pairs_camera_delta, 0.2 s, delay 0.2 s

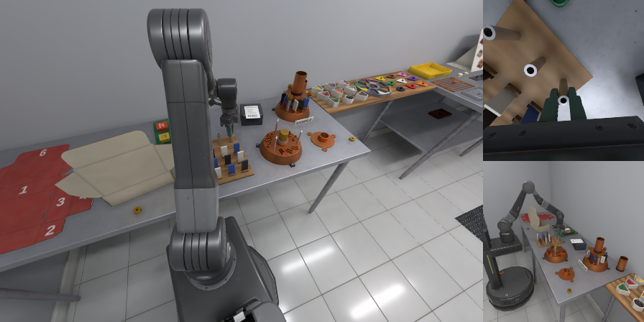R -53 -139 862, 0 65 76, 33 -72 61, 15. Base. Head -26 49. Camera 636, 0 -65 -76

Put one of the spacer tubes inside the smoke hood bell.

position x=+2 y=-13 z=-16 grip=-3
